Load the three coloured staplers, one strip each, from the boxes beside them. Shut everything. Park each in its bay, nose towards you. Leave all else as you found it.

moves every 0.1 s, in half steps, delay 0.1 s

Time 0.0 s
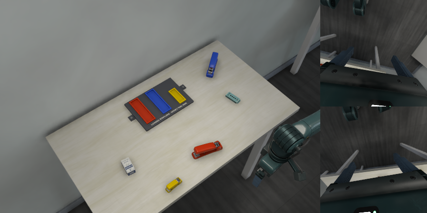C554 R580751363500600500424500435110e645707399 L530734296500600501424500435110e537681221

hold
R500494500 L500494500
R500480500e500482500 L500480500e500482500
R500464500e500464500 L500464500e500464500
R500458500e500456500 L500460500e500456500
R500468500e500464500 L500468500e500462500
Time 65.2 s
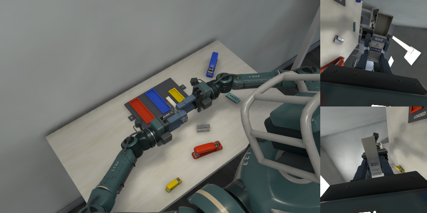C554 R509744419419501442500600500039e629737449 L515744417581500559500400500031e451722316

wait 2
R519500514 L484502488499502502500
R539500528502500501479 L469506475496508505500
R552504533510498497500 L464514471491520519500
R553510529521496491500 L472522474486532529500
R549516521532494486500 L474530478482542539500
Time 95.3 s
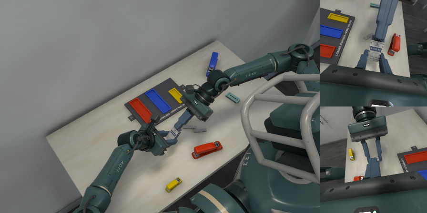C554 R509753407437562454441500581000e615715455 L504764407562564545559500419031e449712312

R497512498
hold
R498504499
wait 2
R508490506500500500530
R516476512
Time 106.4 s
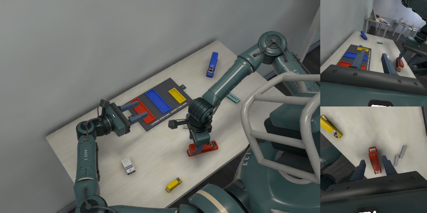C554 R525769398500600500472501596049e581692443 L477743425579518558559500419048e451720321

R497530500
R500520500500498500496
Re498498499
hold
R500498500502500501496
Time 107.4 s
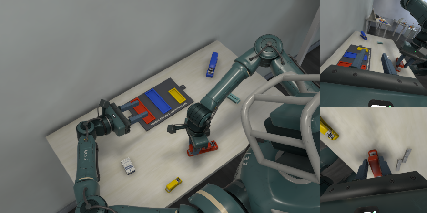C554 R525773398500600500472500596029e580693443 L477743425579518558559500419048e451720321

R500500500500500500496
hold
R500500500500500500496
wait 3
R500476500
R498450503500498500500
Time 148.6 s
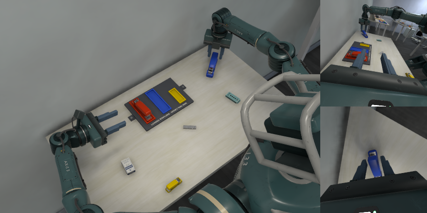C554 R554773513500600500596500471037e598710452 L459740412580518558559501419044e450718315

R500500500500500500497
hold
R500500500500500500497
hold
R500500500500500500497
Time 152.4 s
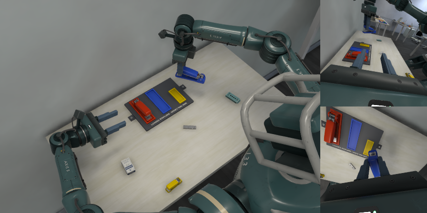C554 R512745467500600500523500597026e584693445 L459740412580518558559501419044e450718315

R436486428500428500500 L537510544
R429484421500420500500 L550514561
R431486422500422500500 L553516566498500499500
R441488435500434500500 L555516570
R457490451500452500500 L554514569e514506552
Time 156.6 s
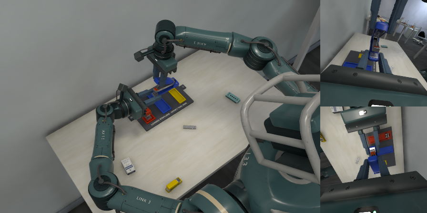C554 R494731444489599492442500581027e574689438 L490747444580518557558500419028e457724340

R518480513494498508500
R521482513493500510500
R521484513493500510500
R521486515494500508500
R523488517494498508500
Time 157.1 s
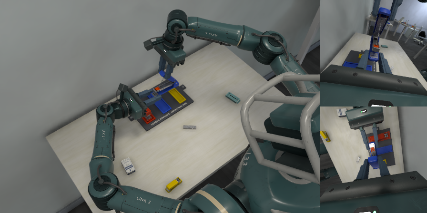C554 R498726448480597486442500581027e583689444 L490748444580518558558500419028e457724340

R524490518494498508500
R524492518493500510500
R524494518493500510500
R527496517493500510500
R529500518493498510500
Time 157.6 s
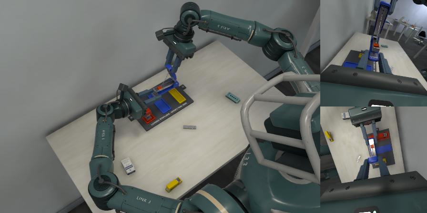C554 R504724452472594480442500581027e593691449 L490748444580518558559500419028e457724340

R526502519493498510500
R526506519493500510500
R526508519493500510500
R527512517493500510500
R523514517495500511500
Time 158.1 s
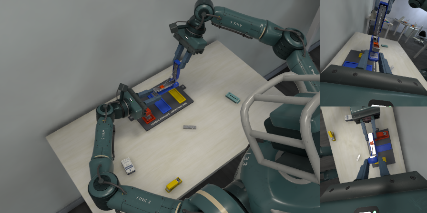C554 R511725457463589473441500581027e603696453 L490748444580519558559500419028e457724340

R523516517496500509500
R521518515494498508500e535514506
R519520514493498510500
R518522513493500510500
R516524512494500508500
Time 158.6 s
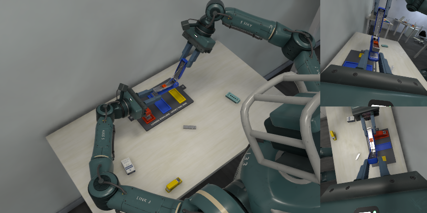C554 R517728461456584468441500581027e612701455 L490748444580519558559500419028e457724339

R515524511494500508500
R511524508494500508500
R511526508494500508500
R510530507496500509500
R508532506495500511500
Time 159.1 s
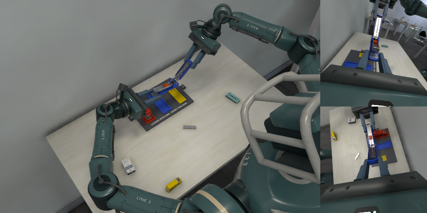C554 R521734464449578463441500581027e618707456 L490748444579519558559500419028e457724339

R506536505492500511500
R506540505491500513500
R503530502
hold
hold
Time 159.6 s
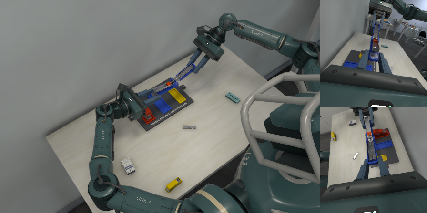C554 R524742466443571459442500581026e622713455 L490747444580518558559500419028e457724339

R495502496500500500512
hold
hold
hold
hold
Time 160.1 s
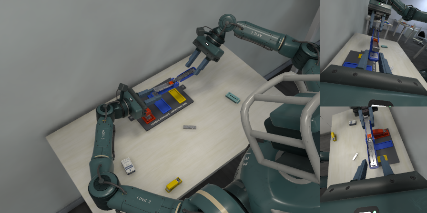C554 R523742465443571458442500581038e622713455 L490747444580518557558500419028e457724340

hold
R511484508512500484500
R523468512524504468500
R534464495525514456500
R541478471521528454500
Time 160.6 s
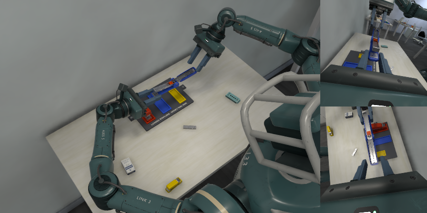C554 R527737466456585470445501583038e620704455 L490747444580518557558500419028e457724340

R545492449516540455500
R544498433514548458500
R543502425512552459500
R542506422511552461497e486454492
R532526419509548464500
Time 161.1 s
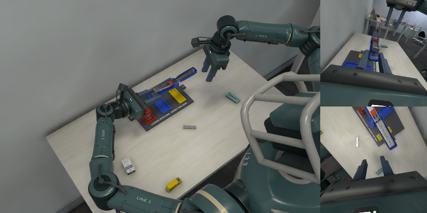C554 R539737449485599495484503599038e622692454 L490747444580518557558500419028e457724340

R517550419506540468496
R493582428504526481500
R471604442501510491497
R461616449498502499500
R459612450499500502497
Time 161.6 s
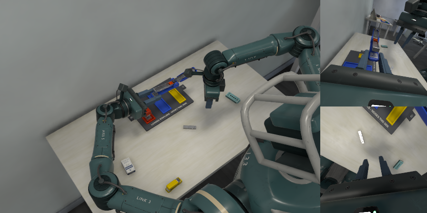C554 R536758432501600500504500600031e608697454 L490747444580518557558500419028e457724340

R468592459
R476564472500500500497e466524495
R485538484
R491522491
R498508496
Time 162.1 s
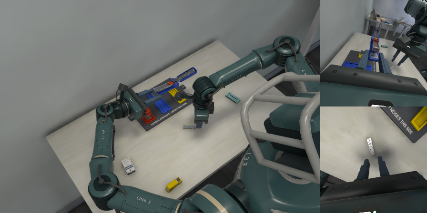C554 R531774425501600500504500600025e599704453 L490747444580518557558500419028e457724340

hold
hold
R500500500
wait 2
R488514503500502500497
R476526505
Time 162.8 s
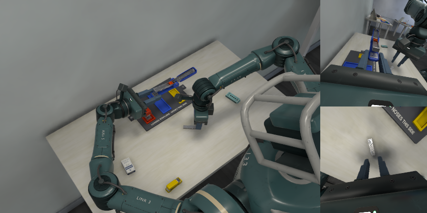C554 R530775425500600500505500600023e598704452 L490747444580518557558500419028e457724340

R480530503500502500500
R490526500
R497514500
hold
R500500500
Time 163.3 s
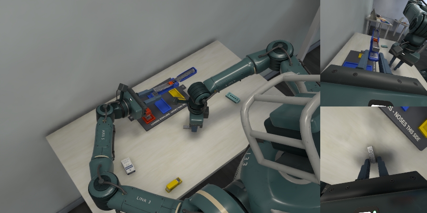C554 R527780425500600500506500600022e595707452 L490747444580518557558500419028e457724340

R500500500500500500497
hold
R500500500500500500497
hold
R500500500500500500497
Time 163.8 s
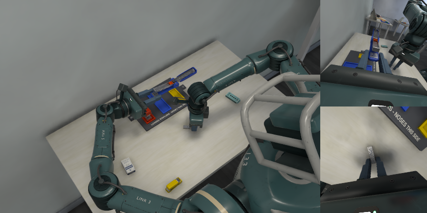C554 R527781425500600500506500600016e595707452 L490747444580518557558500419028e457724340

hold
R500500500500500500497
hold
hold
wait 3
R500470500
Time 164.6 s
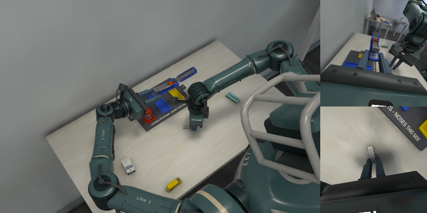C554 R527781425500600500506500600012e595707452 L490747444580518557558500419028e457724340

R500438500
R500410500
R501396498
R500388500
R498390503500498500500
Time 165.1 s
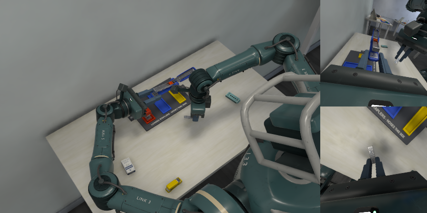C554 R527758425500600500506500600012e598697451 L490747444580518557558500419028e457724340

R487396515499488502500
R476408527498478503500
R464432538499470504500
R459458546499466504500
R456480550499464504500
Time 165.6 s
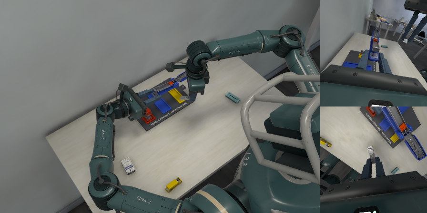C554 R520737433497600499486501599012e595689449 L490747444580518557558500419028e457724340

R458492551499464504500
R459498549499464504500
R457500548498464506500
R455500549500462507500
R459502546501464506500
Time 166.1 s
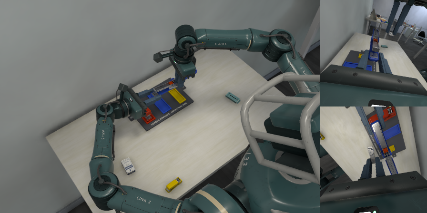C554 R509736446493600495454501589012e587692446 L490747444580518557558500419028e457724340

R470508535500474503500
R482516521500484503500
R491516513500492503500
R495510506
R497504500500498500500
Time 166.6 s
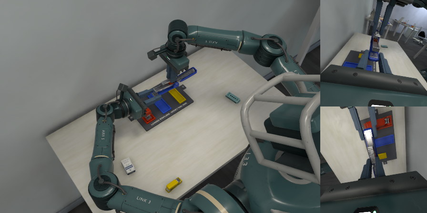C554 R504739451492600494442500582012e582694445 L490747444580518557558500419028e457724340

hold
hold
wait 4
R489502492
R477504483501502498500
R476506482
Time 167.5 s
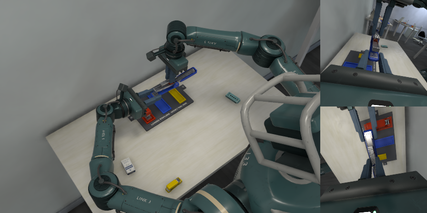C554 R501739450493600494442500581012e580695443 L490747444580518557558500419028e457724340

R482506487
hold
R497502498
hold
hold
R498504499
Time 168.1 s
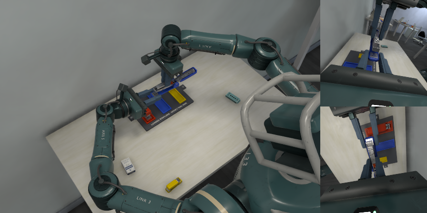C554 R499740448493600495442500582012e577695442 L490747444580518557558500419028e457724340

R500508497
R500510497
R500506500
R500504500
R501502498
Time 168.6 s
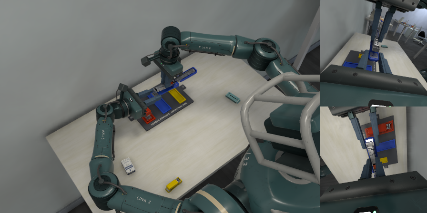C554 R499742448493600495442500582012e577696442 L490747444580518557558500419028e457724340

R500502500
R499502502
R497504500
hold
R501502498
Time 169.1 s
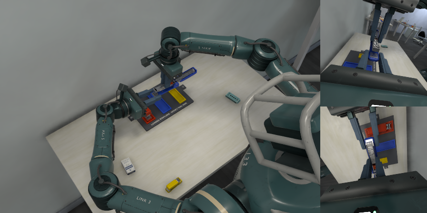C554 R499743448493600495442500582012e577696442 L490748444580518557558500419028e457724340

R501504498
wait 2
L500496500
hold
R500502500500500500507
R500500500
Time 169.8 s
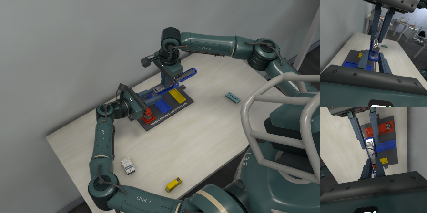C554 R499743448493600495442500582013e577696442 L490748444580518557558500419028e457724340

hold
R500498500
hold
hold
hold
R506484505496500505521
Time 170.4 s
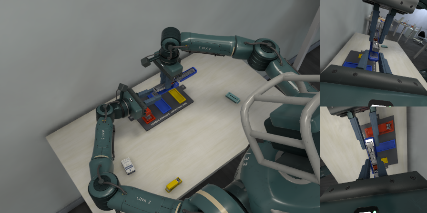C554 R499743448493600495442500582019e577696442 L490747444580518557558500419028e457724340

R519470511493500510500
R540478527486502522500
R556498539479500532500e606524555
R565508547474500536500
R566506546473500537500
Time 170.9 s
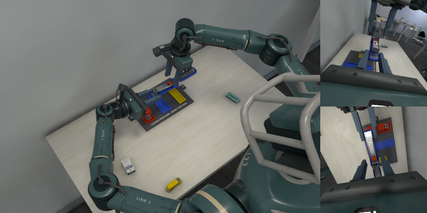C554 R508739454476596483443500582040e598700452 L490747444580518557558500419028e457724340

R566506546473500537500
R566506546474500538500
R564506544474500538500
R556508539474500536500
R531518522476500532500
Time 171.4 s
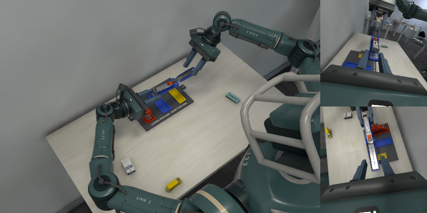C554 R524741466446575463443500582040e624714455 L490747444580518557558500419028e457724340

R502526501480500527500
R482530487482498524500
R477528483486498519500
R484518488493500512500
R494506495
